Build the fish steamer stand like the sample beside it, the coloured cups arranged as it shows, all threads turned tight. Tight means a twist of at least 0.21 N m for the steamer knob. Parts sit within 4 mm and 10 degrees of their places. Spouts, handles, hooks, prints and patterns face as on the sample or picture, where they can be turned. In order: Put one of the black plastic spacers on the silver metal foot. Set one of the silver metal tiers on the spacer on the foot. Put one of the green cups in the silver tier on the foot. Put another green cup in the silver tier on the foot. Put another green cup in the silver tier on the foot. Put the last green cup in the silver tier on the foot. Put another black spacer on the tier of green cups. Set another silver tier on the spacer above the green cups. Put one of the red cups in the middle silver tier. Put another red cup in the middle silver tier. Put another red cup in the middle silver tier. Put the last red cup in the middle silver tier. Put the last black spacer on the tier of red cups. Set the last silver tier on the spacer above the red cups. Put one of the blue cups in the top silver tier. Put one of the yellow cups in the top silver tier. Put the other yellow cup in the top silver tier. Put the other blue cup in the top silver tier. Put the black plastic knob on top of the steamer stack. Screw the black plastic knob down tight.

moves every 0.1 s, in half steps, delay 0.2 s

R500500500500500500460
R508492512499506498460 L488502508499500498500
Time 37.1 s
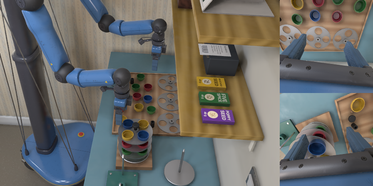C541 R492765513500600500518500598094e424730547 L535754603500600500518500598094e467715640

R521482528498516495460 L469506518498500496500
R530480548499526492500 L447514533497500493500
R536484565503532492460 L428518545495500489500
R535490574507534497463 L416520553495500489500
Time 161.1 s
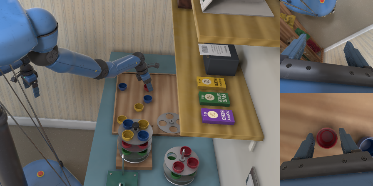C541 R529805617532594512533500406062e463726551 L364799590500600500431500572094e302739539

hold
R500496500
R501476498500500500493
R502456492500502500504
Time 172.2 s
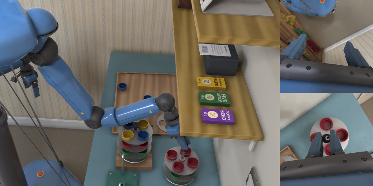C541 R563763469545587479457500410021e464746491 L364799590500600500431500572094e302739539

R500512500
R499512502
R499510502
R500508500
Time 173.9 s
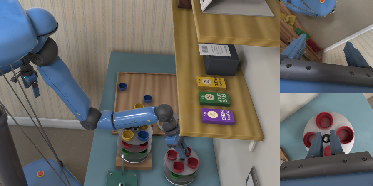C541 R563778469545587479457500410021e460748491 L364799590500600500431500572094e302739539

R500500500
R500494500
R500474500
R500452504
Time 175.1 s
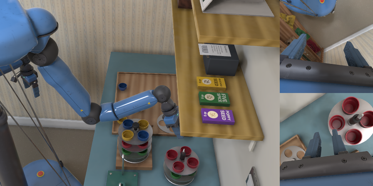C541 R562772495547586481462500407033e460748499 L364799590500600500431500572094e302739539

R495546599500492500500
R495546599500494500500
R497544600500494500500
R497544600500492500500
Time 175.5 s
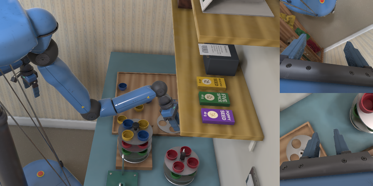C541 R561783517547587484468500405037e458749506 L364799590500600500431500572094e302739539

R496542597503492499500
R496542590503494499500
R498532571500494500500
R497522549
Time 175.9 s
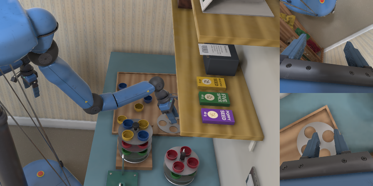C541 R560793539548587486472500404037e459747513 L364799590500600500431500572094e302739539

R498510524
R500502507
hold
hold
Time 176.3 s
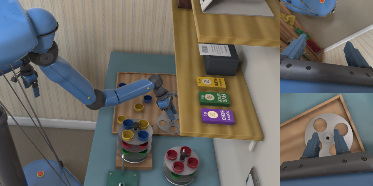C541 R560797548548587487474499403037e461745518 L364799590500600500431500572094e302739539

hold
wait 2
R499500497
hold
hold
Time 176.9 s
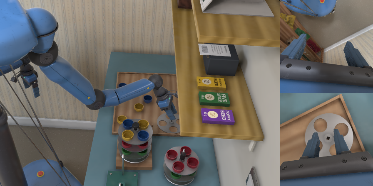C541 R560797548548587487474500403037e461745518 L364799590500600500431500572094e302739539

hold
R499514502
R499528502
R499534502
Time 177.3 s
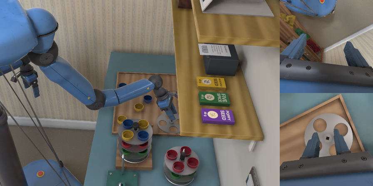C541 R560797548548587487474500403037e461745518 L364799590500600500431500572094e302739539

R500534500
R500530500
R500524500
R500512500
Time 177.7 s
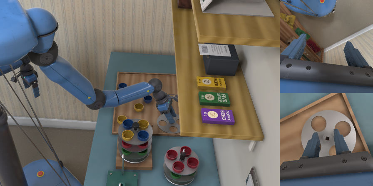C541 R560804548548587487474500403037e462744519 L364799590500600500431500572094e302739539

hold
R500498500
R500500500500500500480
hold
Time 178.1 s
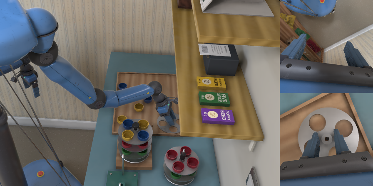C541 R560808548548587487474500403037e462744519 L364799590500600500431500572094e302739539

hold
hold
hold
hold
R500484500
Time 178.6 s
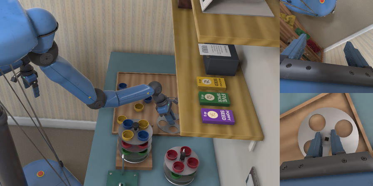C541 R560808548548587487474500403024e462744519 L364799590500600500431500572094e302739539

R500460500
R500438484500504500504
R502422457502510501500
R505422431502516501500
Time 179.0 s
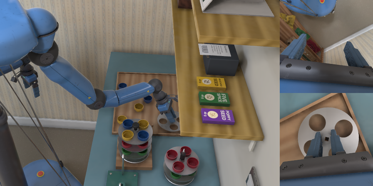C541 R560802548548587487474500403024e462744519 L364799590500600500431500572094e302739539

R508432412501522503500
R508440403501526503500
R509444401499526502500
R507444400499526502500
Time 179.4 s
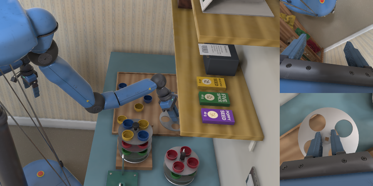C541 R561786532545588482461501408024e461746514 L364799590500600500431500572094e302739539

R507444400498526499500
R507444400498526499500
R507444400498526499500
R506448399498526499500
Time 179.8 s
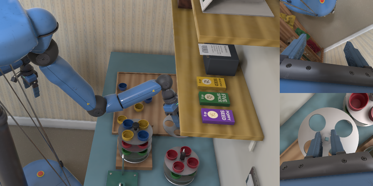C541 R563774510540588473444500417024e464745508 L364799590500600500431500572094e302739539

R505456396498524499500
R501468394498520499500
R494484395498514499500
R491498409498508499500
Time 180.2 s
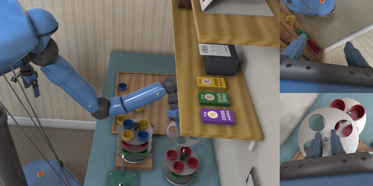C541 R564764487535587466430500429024e470742502 L364799590500600500431500572094e302739539

R490508434
R493508461
hold
hold
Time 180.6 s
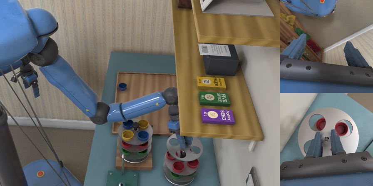C541 R563764469533587463426500433024e469743495 L364799590500600500431500572094e302739539

hold
hold
hold
hold
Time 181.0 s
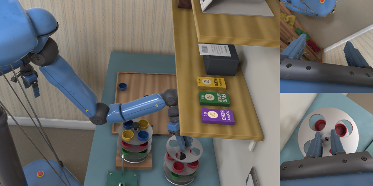C541 R563764469533587463426500433024e469743494 L364799590500600500431500572094e302739539

R500502500
R500504500500502500500
R500508500
R500508500
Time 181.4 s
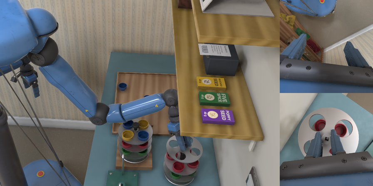C541 R563765468533587463426500433024e469743494 L364799590500600500431500572094e302739539

R498510499
R498510499
R500510500
R500508500
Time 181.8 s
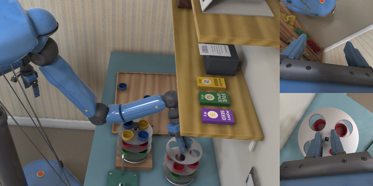C541 R563767468533587463426500433024e468743494 L364799590500600500431500572094e302739539

R499508502
R499510502
R500510500
R498506499
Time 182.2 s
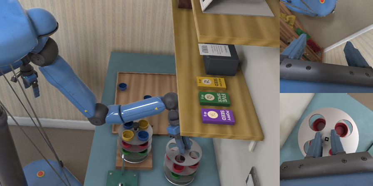C541 R563770468533587463425500433024e468744494 L364799590500600500431500572094e302739539

R498502499
hold
hold
R500506500
R500514500500500500511
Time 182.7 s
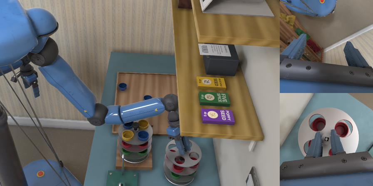C541 R562771468533587463426500433024e467744494 L364799590500600500431500572094e302739539

R500510500
hold
hold
hold
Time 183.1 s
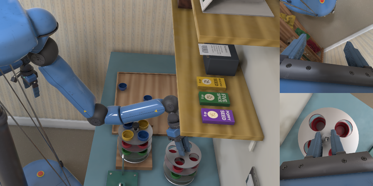C541 R563773468533587463426500433024e467744494 L364799590500600500431500572094e302739539

R499500502
R499498502
R495482509
R490468522
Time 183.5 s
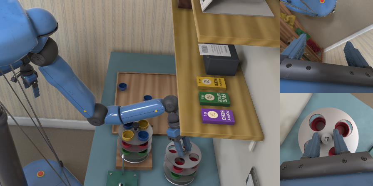C541 R563773468533587463426500433035e467744494 L364799590500600500431500572094e302739539

R476480553502498501500
R461502583
R454514598501498503500
R454516598502496504526
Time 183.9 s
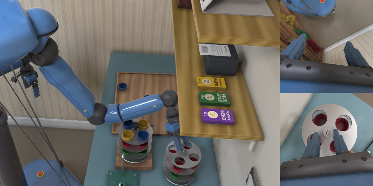C541 R560769474533587464426500433035e466745496 L364799590500600500431500572094e302739539

R454518598
R454520598503498502500
R454520598504498505500
R455518597504496505500
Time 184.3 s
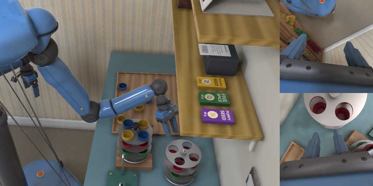C541 R550772496532588465427500431040e457749503 L364799590500600500431500572094e302739539

R454518598
R454518598503498502500
R454520598502498504500
R454520598502496504500
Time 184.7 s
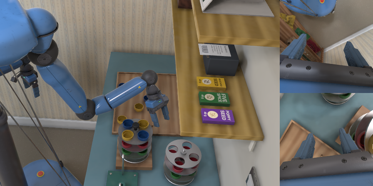C541 R539777518531589468429499430061e451751509 L364799590500600500431500572094e302739539

R454518598505496503500
R454518598
R454518598502498504500
R454518598502496504500
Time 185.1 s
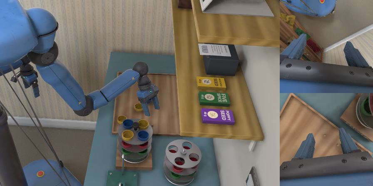C541 R529781540530591471431500428061e448751515 L364799590500600500431500572094e302739539

R456516599505496503500
R454518598
R455518597503498502500
R455518597502496504500
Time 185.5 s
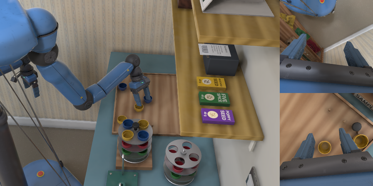C541 R519785562529592473432500427061e447749523 L364799590500600500431500572094e302739539

R454516598504496505500
R454518598505496503500
R452520597
R451522596503498502500
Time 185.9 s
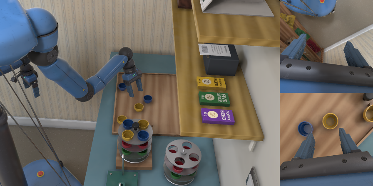C541 R510789581527593475433499425061e447745534 L364799590500600500431500572094e302739539

R449522591
R452524583502498501500
R460520565
R470514543
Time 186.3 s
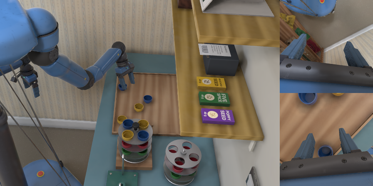C541 R498794605526594477435500424061e446737547 L364799590500600500431500572094e302739539

R485508521
hold
R501500498502500501500
hold
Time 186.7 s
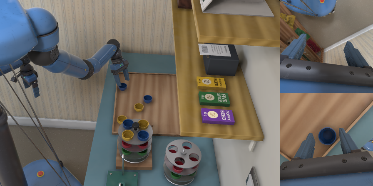C541 R491798615527594477435500424061e445731556 L364799590500600500431500572094e302739539

R501502498
R500514500
R498528499
R500532500
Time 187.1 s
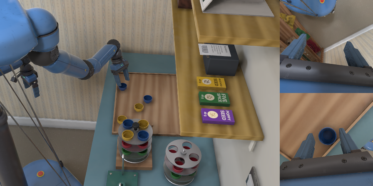C541 R491798615526594478435500424061e445731556 L364799590500600500431500572094e302739539

R500530500
R500518500
hold
hold
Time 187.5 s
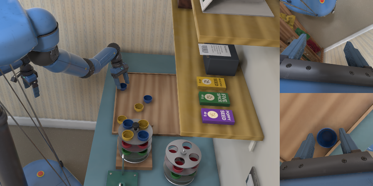C541 R491804615526594478435500424061e445730557 L364799590500600500431500572094e302739539

R500498500500500500482
hold
hold
hold
hold
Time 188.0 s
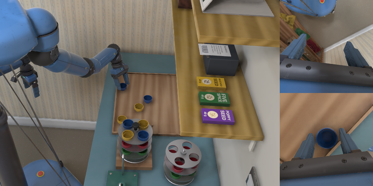C541 R491805615526594478435500424061e446729557 L364799590500600500431500572094e302739539

hold
R501496498
R501476498500500500493
R504456493500500500504
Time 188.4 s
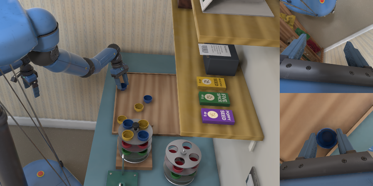C541 R491805615526594478435500424049e446729557 L364799590500600500431500572094e302739539

R518450462
R533454427
R544462410
R548470405
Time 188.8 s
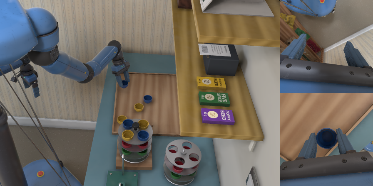C541 R494796610526594478435500424049e445734552 L364799590500600500431500572094e302739539

R549476404
R547476404
R546476406
R546476406
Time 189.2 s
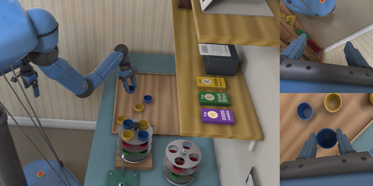C541 R504790589526594478435500424049e445744537 L364799590500600500431500572094e302739539

R547476404
R547476404
R547476407
R547474407
